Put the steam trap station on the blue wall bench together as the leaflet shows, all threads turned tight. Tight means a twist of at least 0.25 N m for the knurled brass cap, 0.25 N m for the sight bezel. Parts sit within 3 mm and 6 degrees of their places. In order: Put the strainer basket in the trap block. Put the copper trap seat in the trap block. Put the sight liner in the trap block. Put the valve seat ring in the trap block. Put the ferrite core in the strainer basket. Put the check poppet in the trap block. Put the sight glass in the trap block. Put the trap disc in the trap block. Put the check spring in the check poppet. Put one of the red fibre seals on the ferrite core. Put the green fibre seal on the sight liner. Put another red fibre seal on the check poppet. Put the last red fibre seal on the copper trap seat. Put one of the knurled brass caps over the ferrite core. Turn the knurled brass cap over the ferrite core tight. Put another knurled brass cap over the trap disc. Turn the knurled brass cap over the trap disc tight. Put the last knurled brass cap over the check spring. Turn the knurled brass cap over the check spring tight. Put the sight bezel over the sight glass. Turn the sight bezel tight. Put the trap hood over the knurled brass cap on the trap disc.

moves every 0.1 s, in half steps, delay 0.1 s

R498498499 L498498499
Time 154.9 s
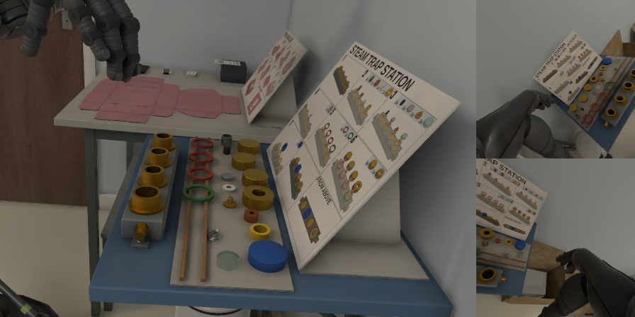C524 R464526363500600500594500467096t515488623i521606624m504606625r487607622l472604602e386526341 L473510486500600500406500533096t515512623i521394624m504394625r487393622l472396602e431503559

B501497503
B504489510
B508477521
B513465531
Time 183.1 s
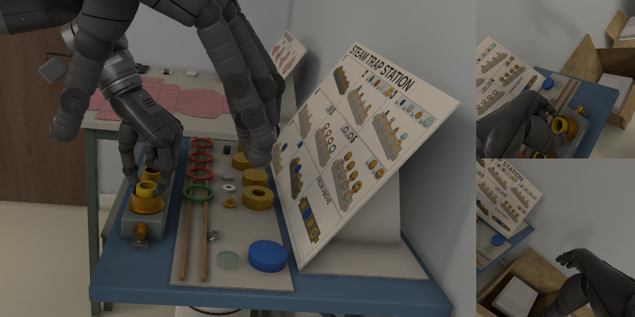C524 R491526318500600500599500511096t515488623i521606624m504606625r487607622l472604602e429530271 L477579396500600500409500542017t515476625i515432626m506456569r490459562l478460556e438523484

L497498501500496500500t500499500i500501500m501500500r500500499l500500499
L497498501500492500500t500501500i500499500m501500499
Lt500502500m500500499
L497496501t500502500i500498500
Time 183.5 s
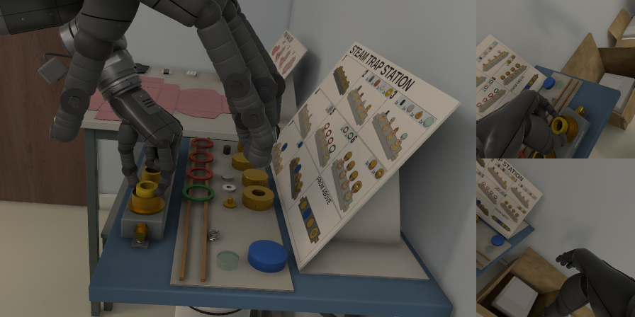C524 R491526318500600500599500511096t515488623i521606624m504606625r487607622l472604602e429530271 L477579395500600500408500539018t515477625i515431626m507456568r490459561l478460555e438523483

L497486501500504500500t500503500i500497500
L497478501500508500500t500503500i500495500m500500502r500500502l500500501
Ll501501502
L497492501m500500505r500501503l501501503
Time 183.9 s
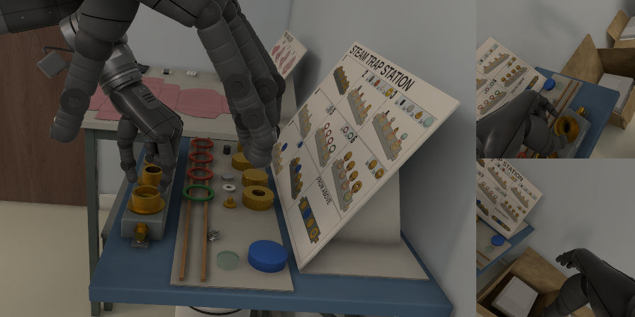C524 R491526318500600500599500511096t515488623i521606624m504606625r487607622l472604602e429530271 L477577395500600500409500542024t514480625i515427626m507456570r490459562l478460556e437522484

Lr500500502
Lr500500502l500500502
Lr500500502
Li500499500l500500501
Lt500507501i499491501
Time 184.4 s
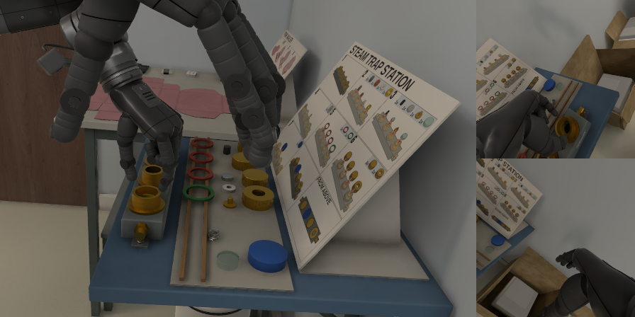C524 R491526318500600500599500511096t515488623i521606624m504606625r487607622l472604602e429530271 L477577395500600500409500542025t514480625i515426626m507456573r490460565l479461559e437522484

Lt500519501i499480500m499500501
Lt500527499i500475498
Lt501524497i501480497
Li501488498
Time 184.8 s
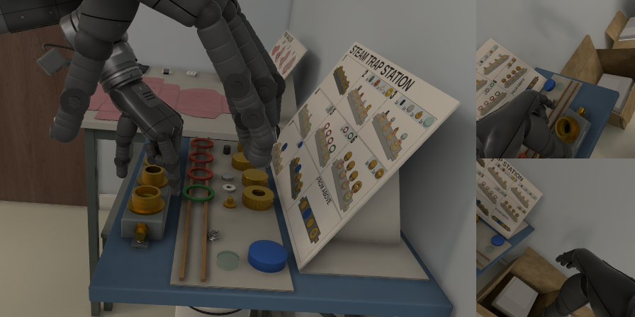C524 R491526318500600500599500511096t515488623i521606624m504606625r487607622l472604602e429530271 L477577395500600500409500542064t515507624i515399625m506456574r490460566l479461559e437522484

hold
hold
hold
L518504523500488500500t500490502i500511502
L537508541500472500500t500484502i500516501
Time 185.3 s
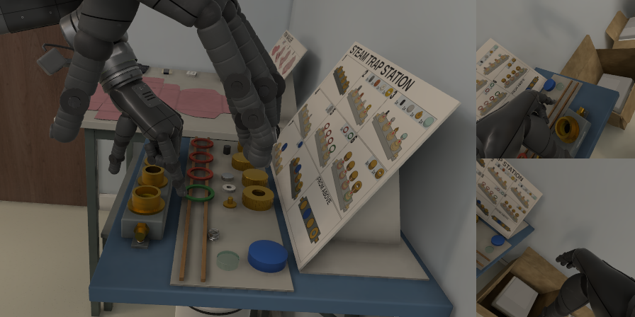C524 R491526318500600500599500511096t515488623i521606624m504606625r487607622l472604602e429530271 L478577396500600500408500540068t515510623i515397624m506456574r490460566l479461559e437522484

L548514553500446500500t500485499i500515497
L546514553500424500500t500490494i500512489e511496478
L544514552501412498500t500491487i501512483e517488461
L545512550501408498500t500490484i501510487
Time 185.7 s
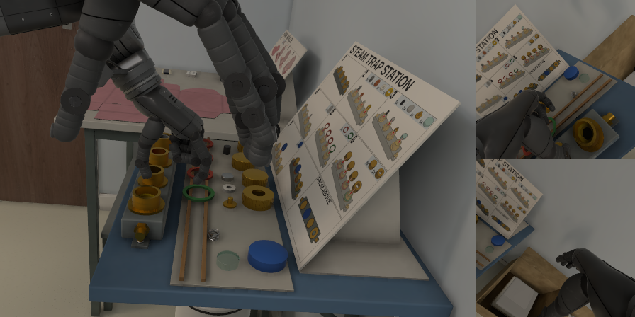C524 R491527318500600500599500511096t515488623i521606624m504606625r487607622l472604602e429530271 L487580407499600500400499494038t516491618i516420614m506456574r490460566l479461559e439522481

L547512551501408498500t501490488i501510494
L546518553502406501500t501488494i500503499
L546518553502408501500t500495499i500502500e525514443
L546518553502408501500t499501500i500502500m500500499r500500499e523518442
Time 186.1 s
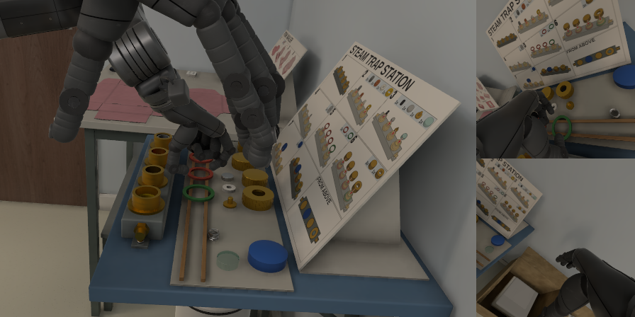C524 R491526318500600500599500511096t515488623i521606624m504606625r487607622l472604602e429530271 L497583417499600500423499436022t517479607i516427608m506456574r490460566l479461559e443524472

L545518550501416498500t500502500m501500500r500500501e519518447
L542520547501428498500t501497500
L533520540501452498500i500501500
L524518531502476501500t500499499i500502499r500500499
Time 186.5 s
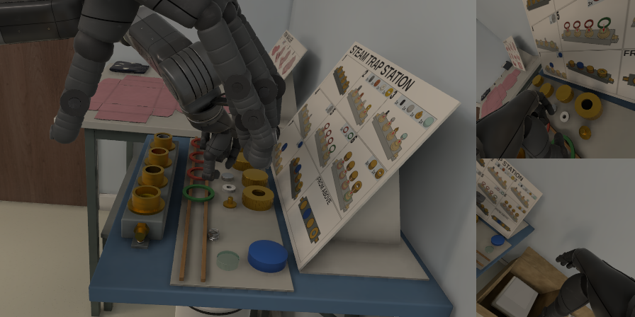C524 R491526317500600500599500511096t515488623i521606624m504606625r487607622l472604602e429530271 L506588426500600500463500407020t517478607i517429608m507456574r490460566l479461559e446529463

L511512518m500500498r500500498l500500499
Lt500501500m499500500r499500500l500500501
Lt500499500m499500499r500500499l500500499
Lm500500499
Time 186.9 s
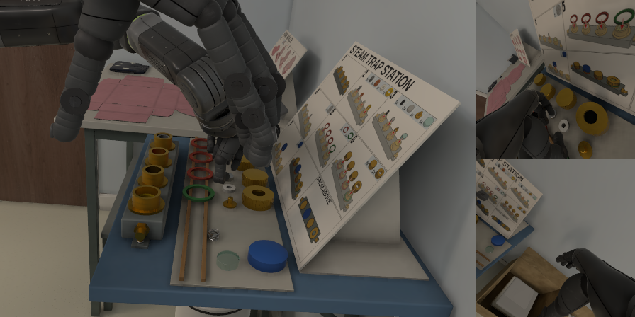C524 R491526318500600500599500511096t515488623i521606624m504606625r487607622l472604602e429530271 L508589428499600500466500406019t517478606i517431607m506456573r490460565l479461559e447530462

Lm500500498r500499498
L499508502t500499500i500499501m500500501r500500501l500500501
L500528500
L500540500m500500502
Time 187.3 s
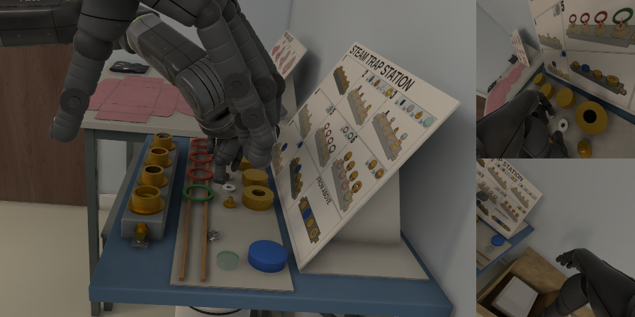C524 R491526318500600500599500511096t515488623i521606624m504606625r487607622l472604602e429530271 L508592428499600500466500406018t517476606i517430608m506456573r490460565l478461559e447531462

L497538501
L497522503
hold
hold
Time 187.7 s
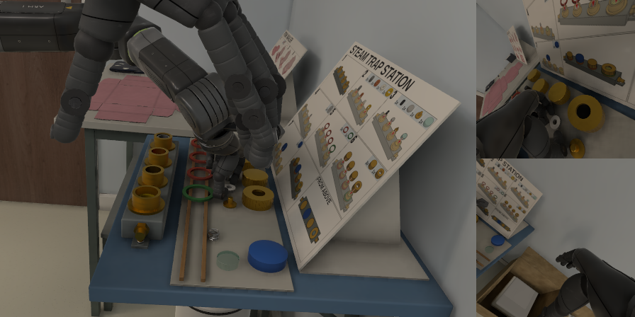C524 R491526318500600500599500511096t515488623i521606624m504606625r487607622l472604602e429530271 L508597428500600500466500406018t517476606i517430608m506456574r490460566l478461559e447535462

hold
hold
L497500501
L497502501i499499500
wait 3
Lt501495500i500504501
L497502501
L497504501
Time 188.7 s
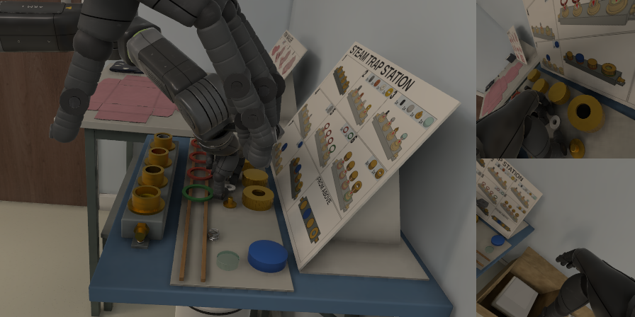C524 R491526318500600500599500511096t515488623i521606624m504606625r487607622l472604602e429530271 L508597428500600501466501406014t517473606i517432607m506456574r490460566l478461559e447535462

L498504499498500499500i500505500
Lt500499500
Lt500499500i501505500
Lt500498501i500504501
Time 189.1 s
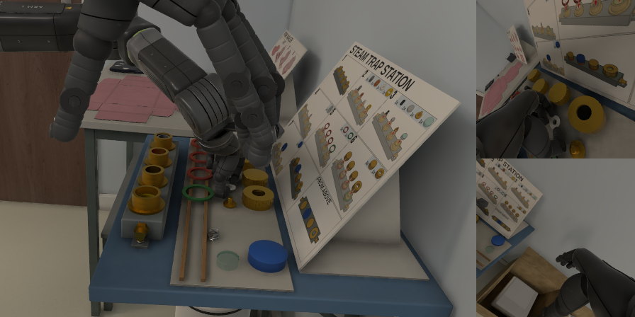C524 R491526318500600500599500511096t515488623i521606624m504606625r487607622l472604602e429530271 L508597428500600500466500406010t517471606i518435607m506456574r490460566l478461559e447535462

Lt500501500i500500501
Lt500499499i500502499m500500499r500500499l501500499
Lt501498499i501503499m500500497r500500497l501499497
Lt501497499
Li500504499m500500497r500500497l501500497
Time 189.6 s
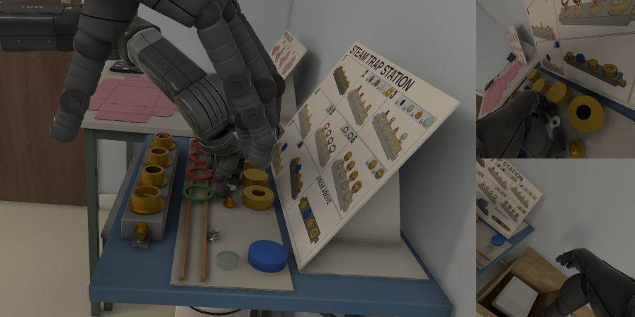C524 R491526318500600500599500511096t515488623i521606624m504606625r487607622l472604602e429530271 L508597428500600500466500406009t518470606i518436607m506456572r490460563l479460557e447535462

Lm500500497r500500497l500500498
Lm500500497r500500497l500500498
Lm500500497r500500497l500499498
L497498501500500500500i500503500m500500497r500499498l500499498
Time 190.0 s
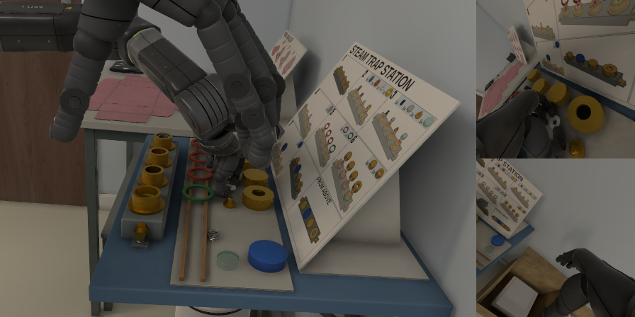C524 R491526318500600500599500511096t515488623i521606624m504606625r487607622l472604602e429530271 L508597428500600500466500406009t518470606i518436607m506456568r491460560l479460554e447535462

L497492501
L496484501499504502500r499498499
L489468496499518502500t499499499r499499500l500500501
L477454493500534500500i500502499m500500501r500500501
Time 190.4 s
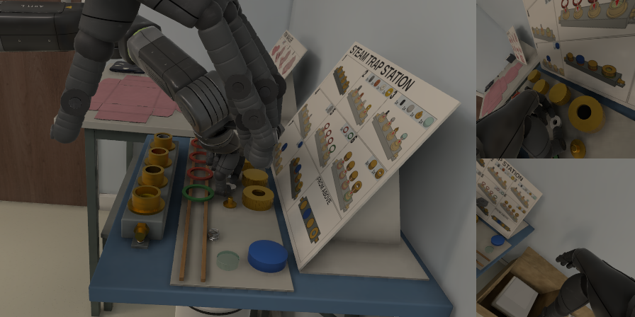C524 R491526317500600500599500511096t515488623i521606624m504606625r487607622l472604602e429530271 L508595427499600500462500408009t518470606i518436608m506456566r490458558l478459553e447533463

L458446486498548499500
L442448479498556499500t500499500m500500502r500500501l501500501
L431454473500560500500r500500501e474462555
L425462472500560500500e474466548
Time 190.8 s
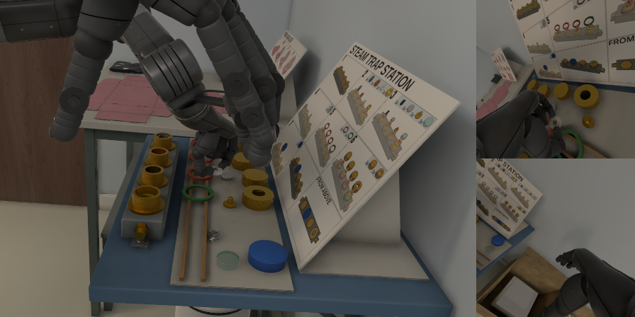C524 R491526318500600500599500511096t515488623i521606624m504606625r487607622l472604602e429530271 L498585423500600500431500427009t517470606i518436607m506456568r490459560l479459554e443526474

L423468471499560502500m500500501r500500501l500501501e473468546
L421476470499558502500
L423488471499558502500
L425500472499556502500
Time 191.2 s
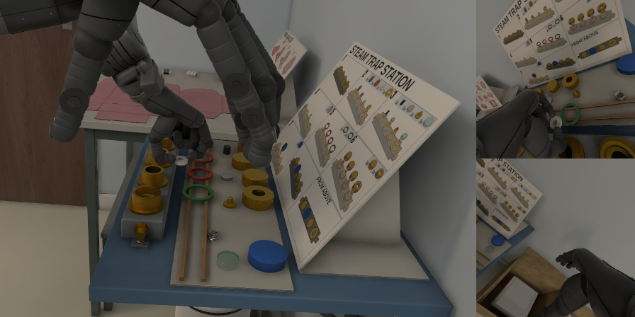C524 R491526318500600500599500511096t515488623i521606624m504606625r487607622l472604602e429530271 L482580417500600500408500461009t517470606i518436607m506456569r490459561l479460555e437521483

L449510481498544499500
L473516491498528499500
L492512499499514502500
hold
